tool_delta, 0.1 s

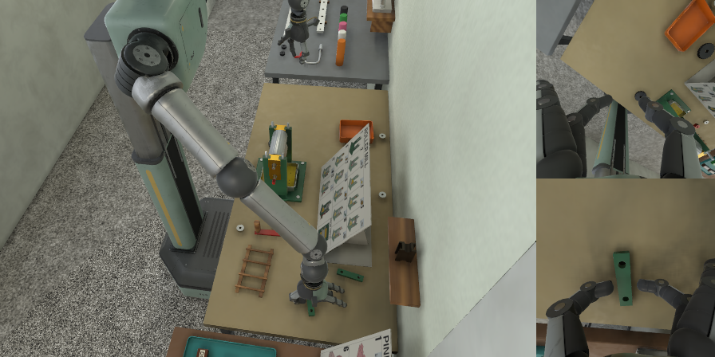R 78 1268 497, 0 100 -1, 100 0 6, 30, tips 0 -25 129, 23 103 129, 0 23 131, -23 102 129. L 72 953 1362, 0 100 -1, 50 0 -87, 38, tips 0 29 145, 23 -100 131, 0 -27 147, -23 -103 129. Base. Camera 1277, -4 78 62, 100 5 0

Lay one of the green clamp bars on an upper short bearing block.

R499500506500500500499t500500500i500500500m500500500r500500500 L500500500500500500499t500500500i500497497m500500500r500499500 B500500500
